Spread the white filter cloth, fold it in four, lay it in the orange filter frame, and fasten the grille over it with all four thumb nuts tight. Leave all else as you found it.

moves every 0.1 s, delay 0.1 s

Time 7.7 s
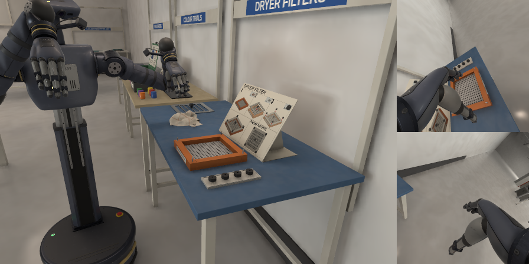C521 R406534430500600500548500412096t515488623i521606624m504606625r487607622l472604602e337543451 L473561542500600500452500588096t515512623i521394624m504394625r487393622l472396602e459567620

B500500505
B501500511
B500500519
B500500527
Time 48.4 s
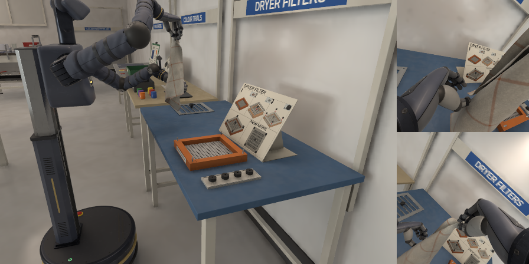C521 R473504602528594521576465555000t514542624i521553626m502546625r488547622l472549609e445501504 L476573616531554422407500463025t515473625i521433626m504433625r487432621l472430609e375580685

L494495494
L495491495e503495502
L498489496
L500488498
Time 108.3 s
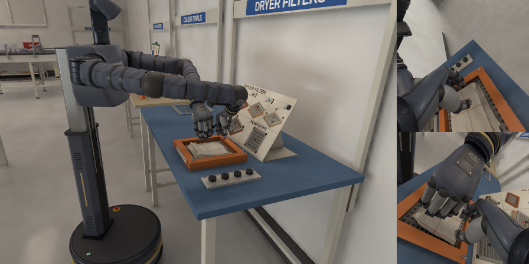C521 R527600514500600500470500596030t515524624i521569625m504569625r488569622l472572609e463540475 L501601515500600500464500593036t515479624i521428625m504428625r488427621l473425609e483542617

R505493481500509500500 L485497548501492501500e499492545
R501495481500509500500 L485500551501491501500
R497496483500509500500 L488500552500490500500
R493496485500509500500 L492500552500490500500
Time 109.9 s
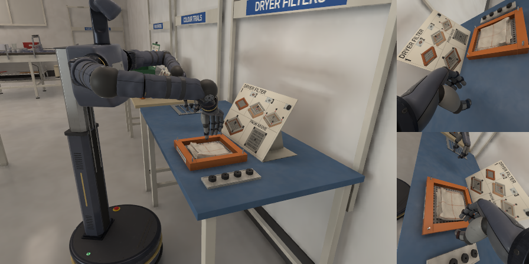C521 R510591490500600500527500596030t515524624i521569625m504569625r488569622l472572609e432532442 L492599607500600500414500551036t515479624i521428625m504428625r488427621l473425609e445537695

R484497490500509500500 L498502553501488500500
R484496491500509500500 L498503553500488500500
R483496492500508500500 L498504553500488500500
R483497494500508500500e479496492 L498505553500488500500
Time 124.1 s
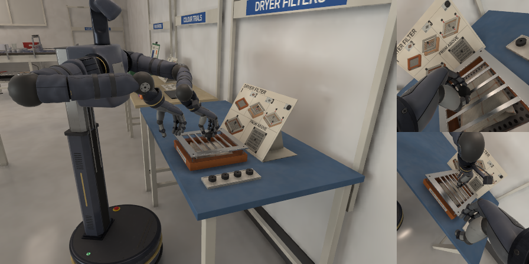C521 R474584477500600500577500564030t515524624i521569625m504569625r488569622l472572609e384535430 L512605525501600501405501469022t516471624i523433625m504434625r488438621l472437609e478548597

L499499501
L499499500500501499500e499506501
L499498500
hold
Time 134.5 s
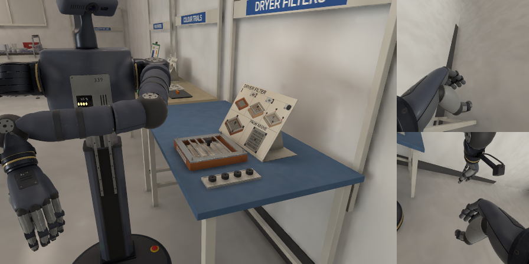C521 R357584369500600500590500457030t515524624i521569625m504569625r488569622l472572609e277535432 L417595355501600498433502574046t515484624i521423626m504423625r488422621l472420610e469547416

B541501497
B533501498
B524501498
B514501497
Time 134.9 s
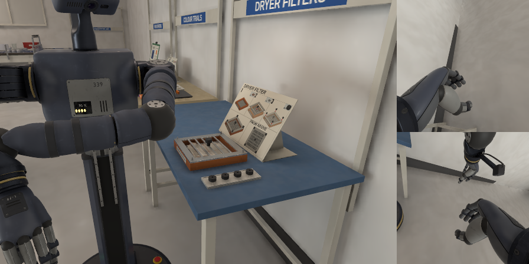C521 R363585351500600500590500457030t515524624i521569625m504569625r488569622l472572609e283535414 L423596336501600498433502574046t515484624i521423626m504423625r488422621l472420610e475547398

B505501499
B501501504
B500501511
B500501518
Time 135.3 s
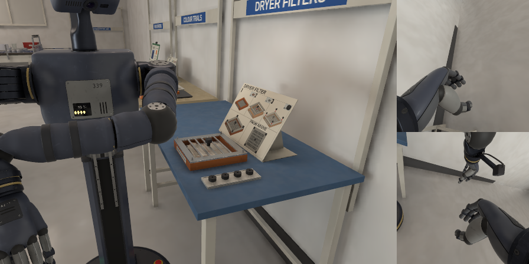C521 R364584348500600500590500456030t515524624i521569625m504569625r488569622l472572609e284535411 L423595333501600498433502574046t515484624i521423626m504423625r488422621l472420610e476547394

B500501525
R502500499 B500501532
B499501537
R501499501 L501499501 B499501542
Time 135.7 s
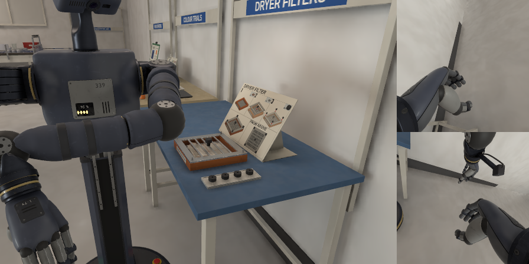C521 R373584345500600500593500463030t515524624i521569625m504569625r488569622l472572609e289535402 L434595334502600498428502569046t515484624i521423626m504423625r488422621l472420610e482547399

B500501548
B500501553
B500501558
R501500500 L501500501 B500501563
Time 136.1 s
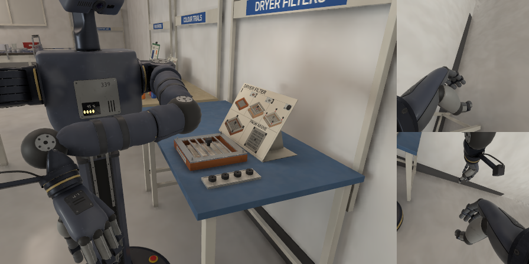C521 R392584341500600500597500477030t515524624i521569625m504569625r488569622l472572609e301535386 L454595340502600498419502558046t515484624i521423626m504423625r488422621l472420610e492547410

B500501566
B499501570
B499501574
B500501577
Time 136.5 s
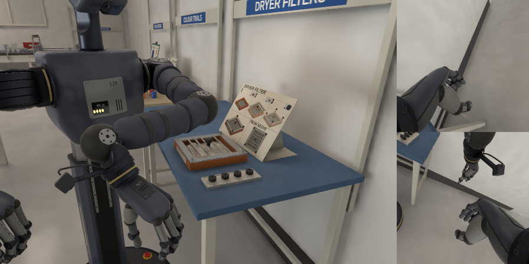C521 R420584340500600500600500497030t515524624i521569625m504569625r488569622l472572609e321535365 L480595351502600499409502541046t515484624i521423626m504423625r488422621l472420610e504547428

R501500500 L501500500500499500500 B500501579
B499501580
B499501582
B499502583
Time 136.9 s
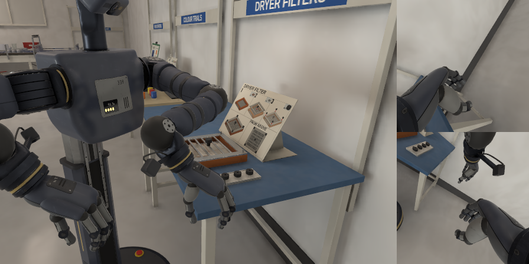C521 R452584346500600500598500521030t515524624i521569625m504569625r488569622l472572609e350535347 L508595372502600500401502516046t515484624i521423626m504423625r488422621l472420610e512547452

B499502583
B499502582
B499502582
B499502580
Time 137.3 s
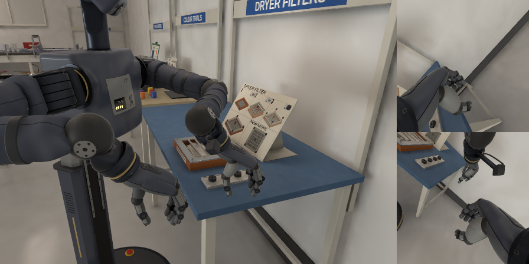C521 R483584361500600500589500545030t515524624i521569625m504569625r488569622l472572609e385535336 L531595400502600500400502491046t515484624i521423626m504423625r488422621l472420610e514547479

B499502578
B499502576
B499502573
B499502569
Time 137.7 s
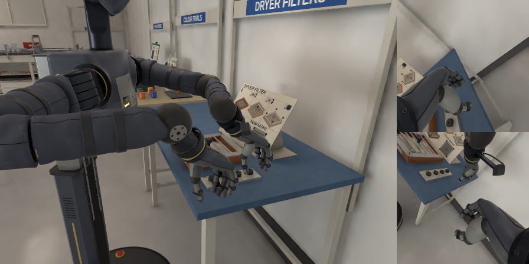C521 R506584380500600500577500563030t515524624i521569625m504569625r488569622l472572609e419535334 L544595428502600501405502470046t515484624i521423626m504423625r488422621l472420610e510547504

B498502565
B498502561
B498502557
B498502552
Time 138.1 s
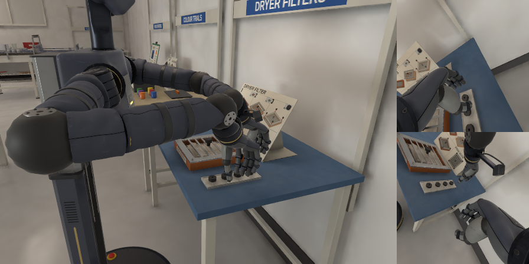C521 R526584405500600500560500580030t515524624i521569625m504569625r488569622l472572609e448535339 L551595461502600501414502448046t515484624i521423626m504423625r488422621l472420610e502547524

R499500500 L499500499 B498503546
B499503541
R499500499 B499503535
B498503528
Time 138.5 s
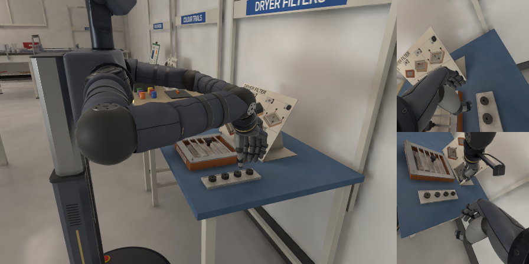C521 R534584422500600500548500588030t515524624i521569625m504569625r488569622l472572609e467535345 L552595481502600501423502436046t515484624i521423626m504423625r488422621l472420610e494547536

L500499500500501500500 B499503521
R499499499 L499499499 B499503516
R500500499 L500500499 B499503508
R500500499
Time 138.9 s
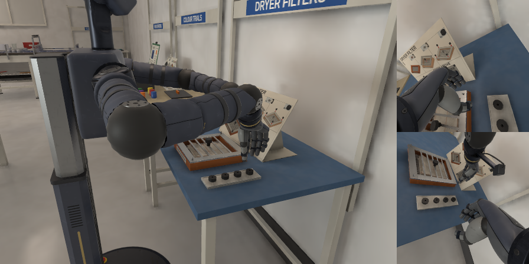C521 R537584431500600500542500591030t515524624i521569625m504569625r488569622l472572609e476535350 L551595491502600501427502432046t515484624i521423626m504423625r488422621l472420610e489547542

hold
hold
hold
hold
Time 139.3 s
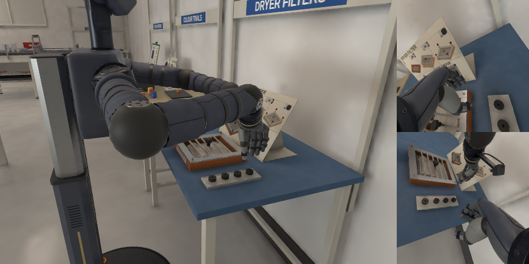C521 R537584431500600500541500591030t515524624i521569625m504569625r488569622l472572609e476535350 L550595491502600501427502431046t515484624i521423626m504423625r488422621l472420610e489547542

Li500499500 B500500500
Lt500505501i499493501m500508496r500503499l500501500
Lt500514501i497483501m501525482r500521490l502512498
Lt500523500i495478499m501529466r502535471l505530487
Lt500523498i495479497m502523456r502533455l507538466
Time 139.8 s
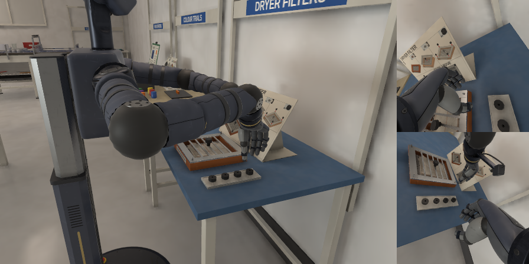C521 R537584431500600500541500591030t515524624i521569625m504569625r488569622l472572609e476535350 L550595491502600501427502431049t515487625i520419626m504428623r488424621l472421610e488547542

Li498487497m501510471r502516460l504527456
Li499494498r501504477l501510465
Lm500501494l500501485
Lm500500496r500500495l501500495
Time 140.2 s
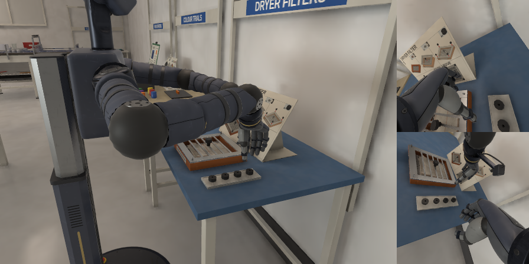C521 R537584431500600500541500591030t515524624i521569625m504569625r488569622l472572609e476535350 L550595491502600501427502431071t515512623i516394624m506456578r490460572l478461566e489547542

Lr500499496l501500497
Lr500500498l501500498
Rt500495501i499506502m500495497r500499499 Lr500499499l500500499
Rt500484502i498519502m501483485r501486491l502493499
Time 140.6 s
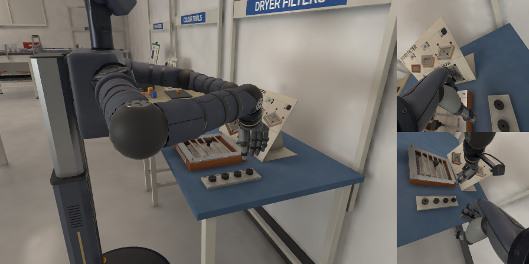C521 R537584431500600500541500591030t515524624i521569625m504569625r488569622l472572609e476535350 L550595491502600501427502431072t514512623i515394623m506456575r490460567l479461560e489547542

Rt500472501i495529500m501475467r502472472l505475487
Rt500470498i495529497m502481458r502474457l507468469
Rt500479496r502486457l505477455
Rm501499486r501497473
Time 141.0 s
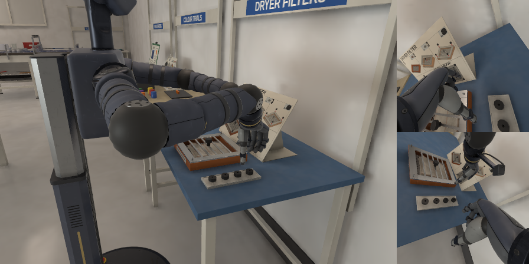C521 R537584431500600500541500591058t515498626i517598626m505545593r489542594l477547595e476535350 L550595491502600501427502431072t514512623i515394623m506456575r490460566l479461560e489547542

Rm500499494l500500482
Rm500500495r500501496
Rr500500499
Rr500500499l500500499
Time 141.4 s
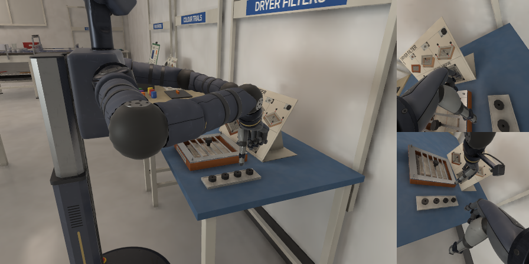C521 R537584431500600500541500591070t515489623i515603624m506543576r490540567l479539561e476535350 L550595491502600501427502431072t514512623i515394623m506456575r490460566l479461560e489547542

hold
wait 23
R502503504500497500500t500508502i499497501 L496501499500507500500t501497501i500508502
R505506509500493500500t500518502i499488501 L491503497500514500500t501489502i500518502
R508509515500489500500i500488501 L486505496500521501500t500489501i499517501
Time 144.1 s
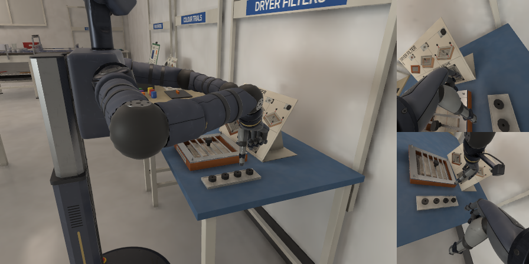C521 R538585432500600500540500592069t515489623i515603625m506544574r490540566l479539560e477535350 L550595491502600501424502435071t515512623i515396624m506456575r490460566l479461560e488547544

R511512519500486500500t500512500i500489500 L483505495499527501500t500488500i500513500
R512513521500483500500t500510500i500491500 L481506494499532501500t500490500i500512500e492500531
R513514522500482500500t500512500i500489500 L479507492500534501500t500488500i500512500e491499530
R513515522500482500500t500511500i500490500 L478506492500535501500t500487500i500505500e490500528
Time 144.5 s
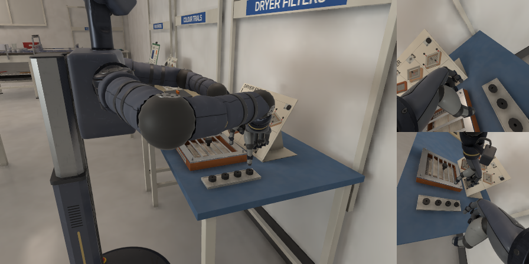C521 R542590439500600500519500598043t515508625i515588626m506544574r490540566l479539560e489533356 L542598488501600500405501469046t515497624i515416625m506456575r490460566l479461560e486548555

R513515522500482500500t500503500i500491500 L478506492499535501500t500489500i500504500e489501527
R513514522500483500500t500502500i500495500 L479507493499535501500t500498500i500505500r500500499e489500525
R513514522500483500500t500499500i500498500 L479507493500534501500t501486498i502520496m500500497r500500498l500499498
R513514523500482499500t501508499i501491499m500500499r500501499l500501499 L479506492499534500500t500497500i500501500m500500499r500501500l500499500
